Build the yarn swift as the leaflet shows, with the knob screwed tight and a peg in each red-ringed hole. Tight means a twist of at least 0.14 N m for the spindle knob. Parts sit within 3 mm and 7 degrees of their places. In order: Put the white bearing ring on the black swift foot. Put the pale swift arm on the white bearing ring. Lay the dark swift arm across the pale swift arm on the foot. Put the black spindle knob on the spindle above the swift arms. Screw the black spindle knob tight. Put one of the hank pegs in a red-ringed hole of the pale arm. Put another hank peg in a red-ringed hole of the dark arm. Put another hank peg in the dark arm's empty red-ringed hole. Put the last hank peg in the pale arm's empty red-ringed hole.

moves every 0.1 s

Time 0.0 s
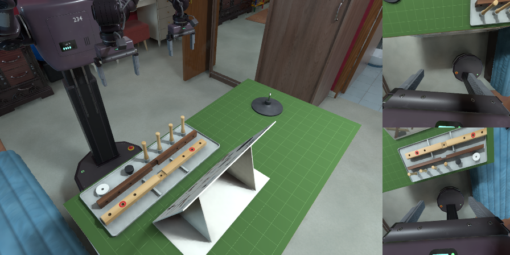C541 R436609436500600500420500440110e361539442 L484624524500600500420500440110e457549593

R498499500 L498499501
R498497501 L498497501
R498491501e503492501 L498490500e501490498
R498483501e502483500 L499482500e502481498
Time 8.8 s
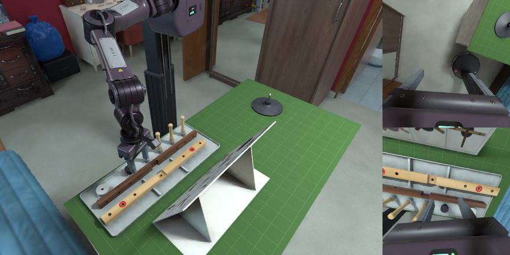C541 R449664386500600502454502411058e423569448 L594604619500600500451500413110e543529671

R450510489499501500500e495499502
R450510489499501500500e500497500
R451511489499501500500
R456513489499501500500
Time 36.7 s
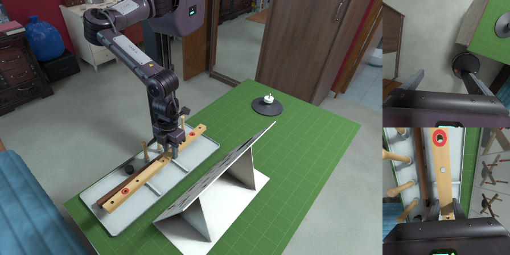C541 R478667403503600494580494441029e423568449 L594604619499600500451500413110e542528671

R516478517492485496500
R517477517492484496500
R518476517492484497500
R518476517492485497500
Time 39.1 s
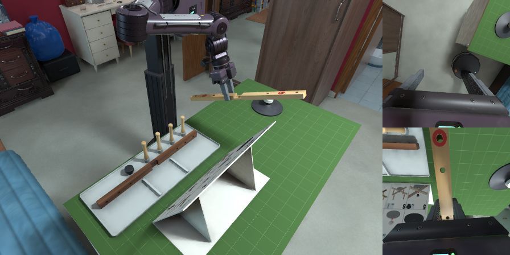C541 R535642456530592473559504580029e453563439 L595604619499600500451500413110e542528671

R512497516503484506500
R509496514504484507500
R507496513505484507500
R507496512505485507500
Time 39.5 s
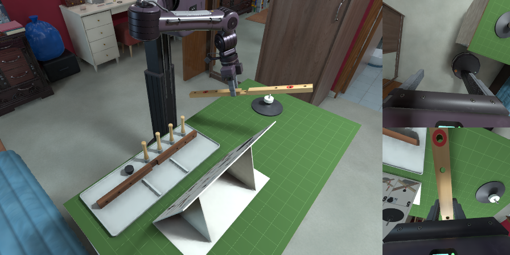C541 R541641463524596484536506593029e461561439 L594604619499600500451500413110e542528671

R507496512505485507500e519490502
R507495513505485507500e520485503
R507495513505485507500e521484504
R507496513505485507500e523481506
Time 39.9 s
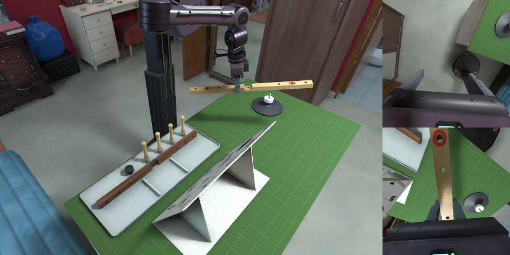C541 R545640469513599499510500600029e470556441 L595604619499600500451500413110e542529671

R508498513505484506500e527482509
R513501514503484505500e531488510
R518506516502484504500
R524513519500483502500
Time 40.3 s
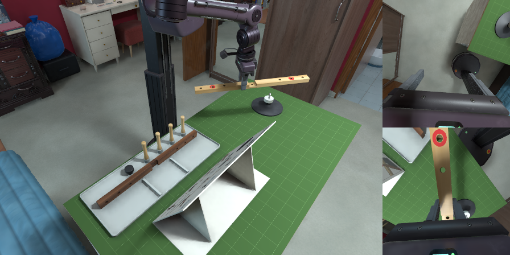C541 R551641475503600506485495599029e483550445 L594604619500600500451500413110e542528671

R530518522499482501500
R533519523498482500500
R534520523498482499500
R534520523498482499500
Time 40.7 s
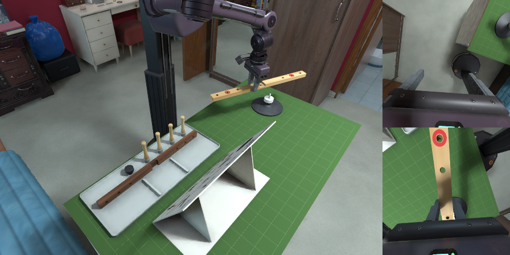C541 R564649484500600504461496592029e503553454 L595604619499600500451500413110e542529671

R534520523498482499500
R533521522498483499500
R530521520498484499500
R525519517499486498500
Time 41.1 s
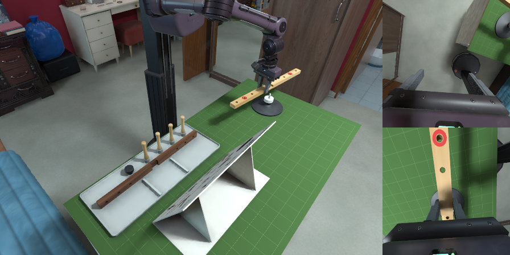C541 R581660495499600501435499576029e519558469 L595604619499600500451500413110e542529671

R518518512499490498500
R510515506499495499500
R504510503500498500500
R500505500
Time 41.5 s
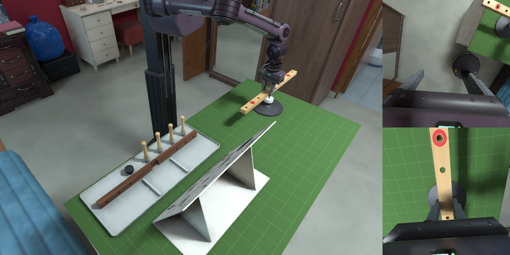C541 R587667499500600500427500569029e524563477 L595604619499600500451500413110e542528671

R498502499
hold
hold
hold
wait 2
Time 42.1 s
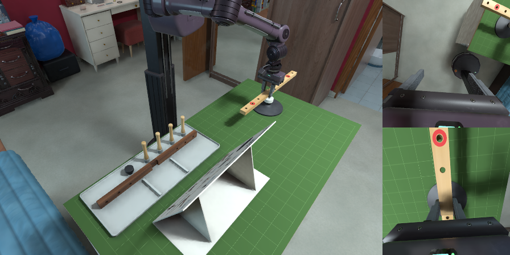C541 R587668499500600500428500569029e525564477 L595604619499600500451500413110e542529671

R497498499
R496498498
R497499499
hold
hold
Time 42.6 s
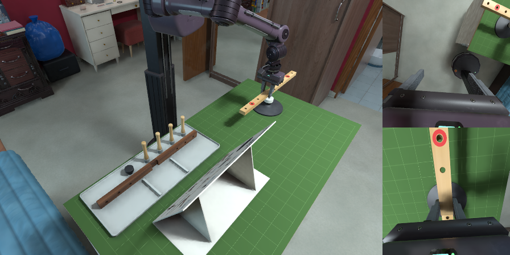C541 R587668499500600500428500569029e524564476 L595604619499600500451500413110e542529671

hold
R499500499
R499501499
R498502499
R498503500
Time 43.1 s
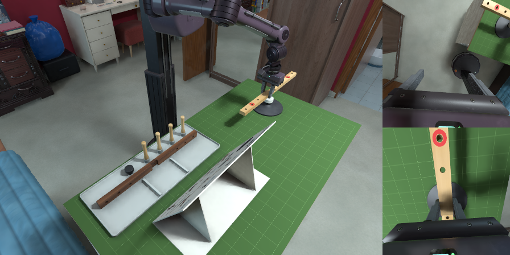C541 R587669499500600500428500569029e524564476 L595604619499600500451500413110e542529671

R498503500
R498502500
R499501500
R499500500
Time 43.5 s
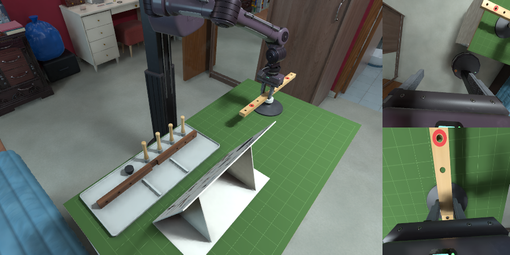C541 R587671499500600500428500569029e525565477 L595604619499600500451500413110e542529671

hold
hold
R499498500501499502500
R500498500501500504500
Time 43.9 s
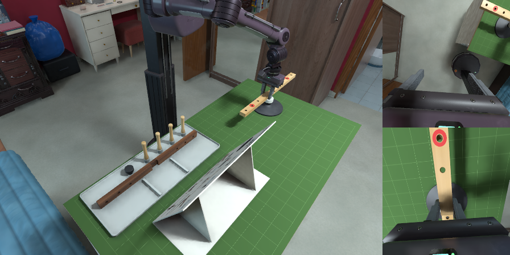C541 R587670499497600500427498568029e525565478 L595604619499600500451500413110e542529671

R500499500500500504500
R499500500500500504500
R499501500
R499502500
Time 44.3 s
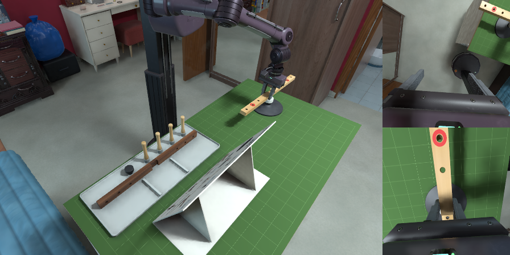C541 R587671499492600500427494569029e528567482 L595604619499600500451500413110e542529671

R499504500
R499504500
R499502500
hold
hold
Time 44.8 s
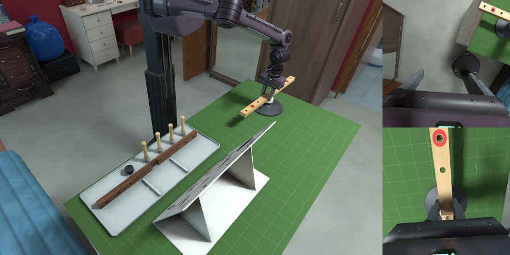C541 R587673499492600500427494569029e528568483 L595604619499600500451500413110e542528671

R499500500500500499500
R499502500500500498500
R499504500500500497500
R499505500500500496500
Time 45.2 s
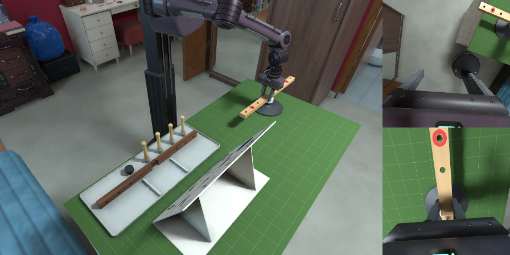C541 R587674499495600500427497568029e527568482 L595604619499600500451500413110e542529671

R499505500500500496500
R499505500501500496500
R499504500501500497500
R499503500500500498500
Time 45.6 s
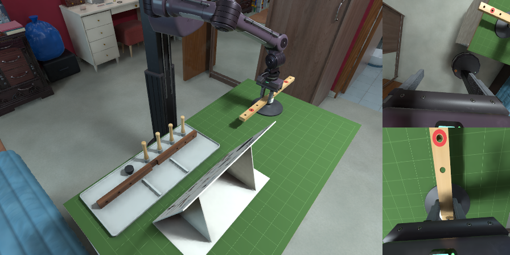C541 R587677499500600500427500568029e525569478 L595604619499600500451500413110e542529671

hold
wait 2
R499500500500500500515
hold
hold
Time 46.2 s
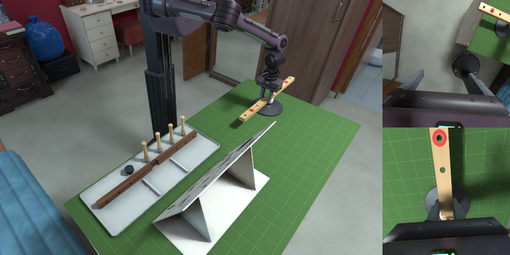C541 R587677499500600500427500568029e525569478 L595604619499600500451500413110e542528671

hold
hold
hold
hold
hold
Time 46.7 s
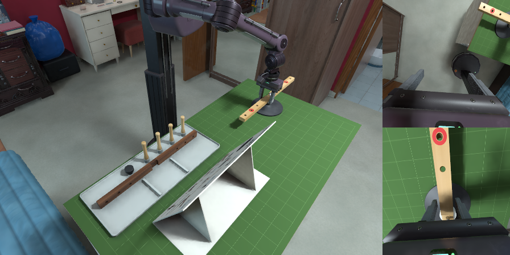C541 R588677499500600500427500568044e525569478 L595604619499600500451500413110e542529671

R498496499
R498490500
R497484499500501500500
R495480497500502500500
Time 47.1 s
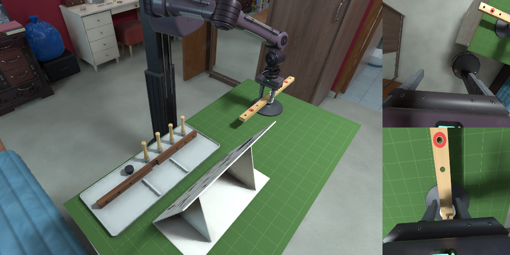C541 R587673499500600500427500569044e525567477 L595604619499600500451500413110e542528671

R491479493500505500500
R487483488500510501500
R483489484500513501500
R479494481500516501500
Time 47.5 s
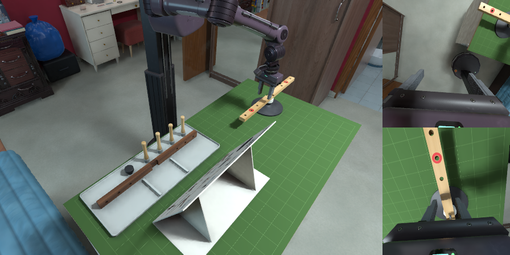C541 R583666494500600500437500578044e520563470 L595604619499600500451500413110e542528671

R477496479500518502500
R477496479499518502500
R477496479499518502500
R477497479500518502500
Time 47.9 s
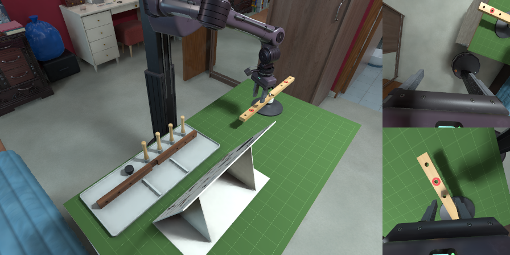C541 R573665485497600499461500592044e513562461 L595604619499600500451500413110e542529671

R477497479500518501500
R476497479499518501500
R477497479499518502500
R477497479500518502500
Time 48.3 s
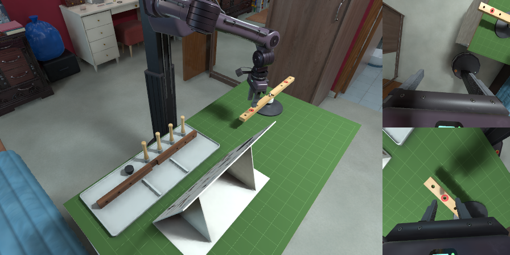C541 R564664477495600500485500599044e504562454 L595604619499600500451500413110e542529671

R477497479500518502500
R476497479500518502500
R474497477500518501500
R472498475500518501500
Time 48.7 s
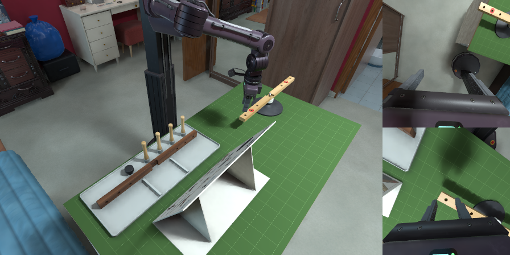C541 R555662467492600501513500599044e493563447 L595604619499600500451500413110e542529671

R469499473501518501500
R465500471501518501500
R463501469501518501500e466498490
R463501468501518501500e466498492
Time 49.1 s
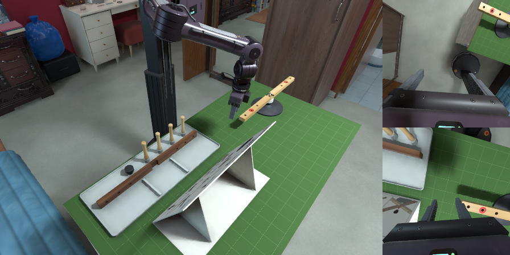C541 R541662455492600505541499591044e477563441 L595604619499600500451500413110e542528671

R463501469502518501500
R463501469502518501500
R463501469501518501500
R463501469501518501500
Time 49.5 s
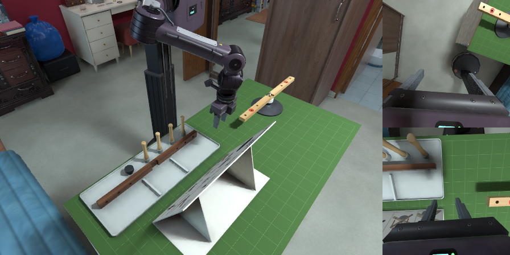C541 R523663439493599510567498574044e460564439 L594604619499600500451500413110e542528671

R463501469502518501500
R463500469502518501500
R464500469501518502500
R464501469501518501500
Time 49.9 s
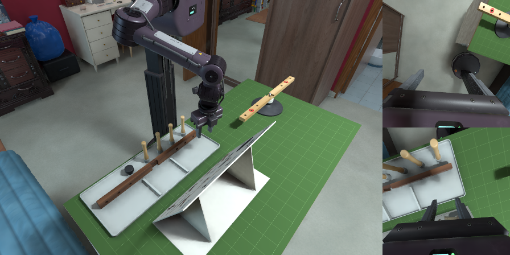C541 R508663426494599514583497555044e448566440 L594604619499600500451500413110e542528671

R465501471501518501500
R466501475501518501500
R468501480501518501500
R470501485501518500500
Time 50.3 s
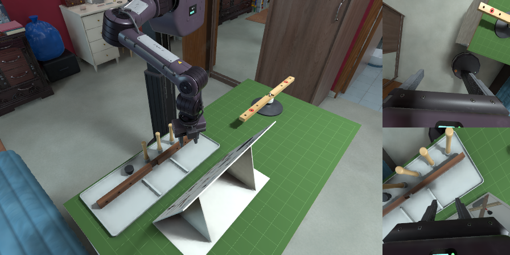C541 R493664414497598517595497530044e440567442 L594604619499600500451500413110e542528671

R473501489502518500500
R474502491502518500500
R474502493501518500500
R474502493501518501500
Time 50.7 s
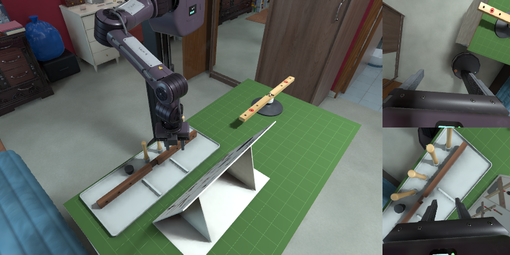C541 R480666408503598520600497498044e432567444 L594604619499600500451500413110e542528671

R474502493501518500500
R474502493501518500500
R474502493502518500500
R474502492502518500500
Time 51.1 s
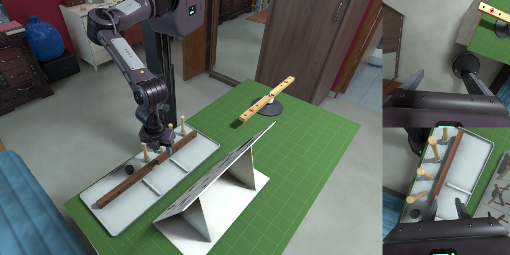C541 R468667404509597521596498471044e427568447 L594604619499600500451500413110e543528671

R474502492501518500500
R474502493501518500500
R475503493502518500500
R476506493501517500500
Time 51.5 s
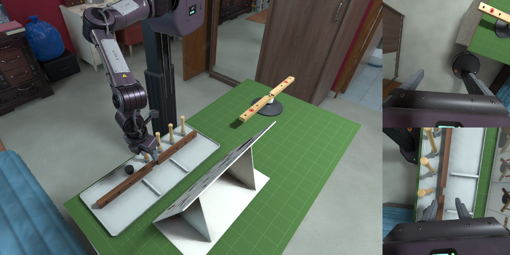C541 R457668400515597520583499445044e423568449 L594604619500600500451500413110e543528671

R480511494501513500500
R486516496501509500500
R492518498500506501500
R496517500
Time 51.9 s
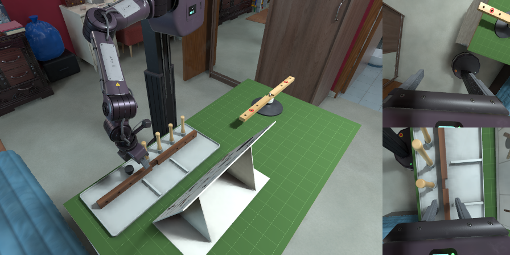C541 R450675398517597519574500432044e424568448 L594604619500600500451500413110e543528671

R499512501
R500505502
hold
hold
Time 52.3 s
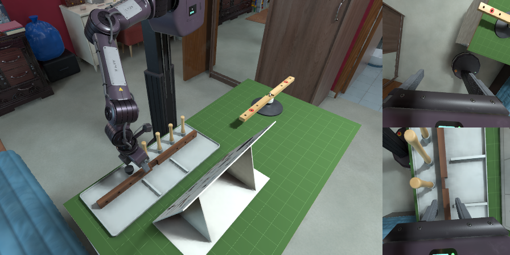C541 R450679398517597519574500432044e426569447 L594604619499600500451500413110e543528671

hold
hold
hold
R501499502
hold
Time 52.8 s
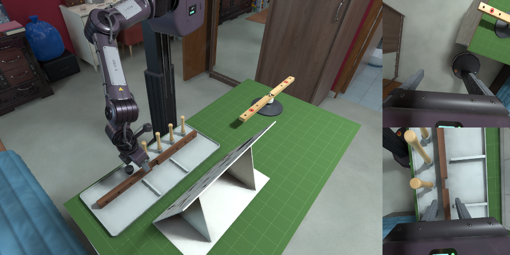C541 R451679398517597519574500432044e426569447 L594604619499600500451500413110e543528671

hold
hold
R500501502500500499490
R500504502
R500509501
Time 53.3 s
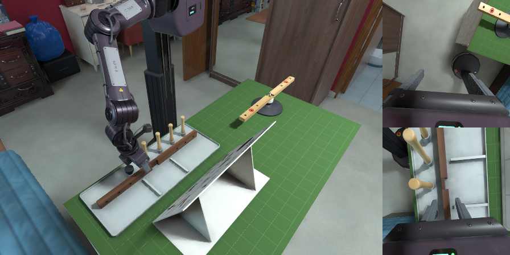C541 R451680398518597519574500432044e426569447 L594604619500600500451500413110e543528671

R500512501
R500513501
R499512502
R500509502
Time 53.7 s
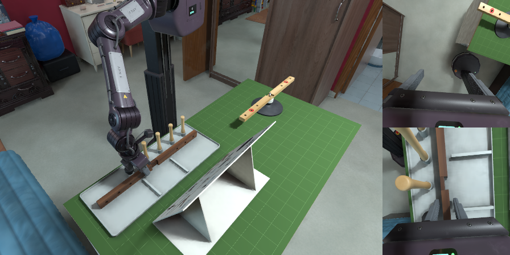C541 R451686398518597519574500432034e429570446 L594604619499600500451500413110e543528671

R499506501
hold
R500500501
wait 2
R499499502500500500466
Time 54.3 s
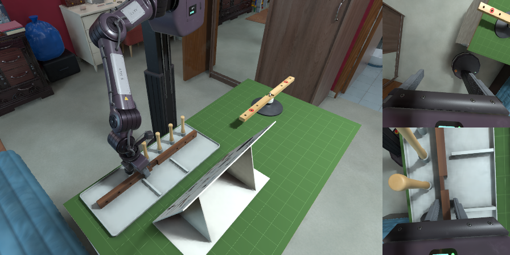C541 R451688398518597519574500432034e430571445 L594604619499600500451500413110e543528671

hold
hold
R500499501
hold
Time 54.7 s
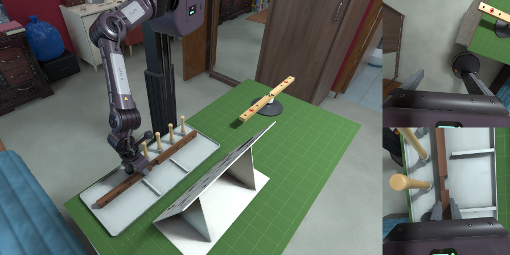C541 R451688398518597519574500432018e430571445 L594604619499600500451500413110e543528671

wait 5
R500498501
R500496501
R500492501
R500486501
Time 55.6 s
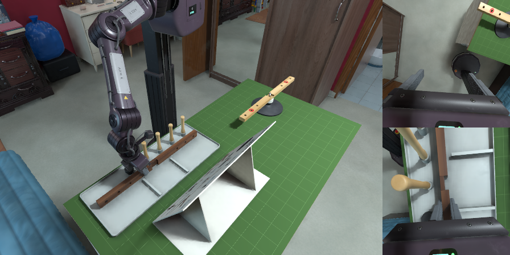C541 R451687398518597519574500432017e429571446 L594604619499600500451500413110e543528671

R499480502
R499475502
R500473502
R500478502
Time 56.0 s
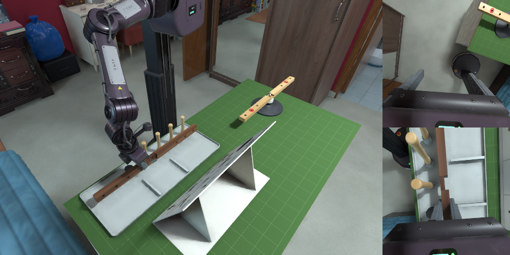C541 R451677398518597519574500432017e424568448 L594604619500600500451500413110e543528671

R500484501
R500491501
hold
hold
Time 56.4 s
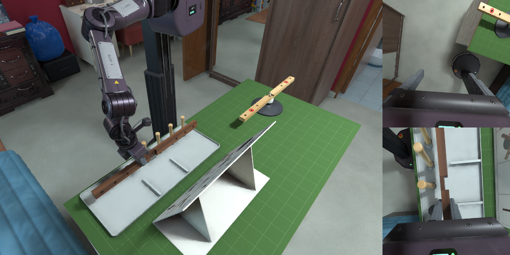C541 R451673398518597519574500432017e423568449 L594604619499600500451500413110e543528671

hold
R509496503502503500500
R519492505504506501500
R532489507506509502500
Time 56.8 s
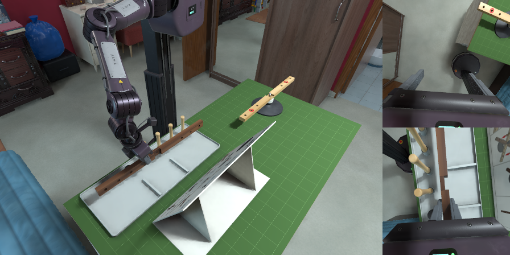C541 R455672399518596521570503429017e424568448 L594604619500600500451500413110e543528671

R542487509508512502500
R549485510510513502500
R551484512511514502500
R551485515511514502500
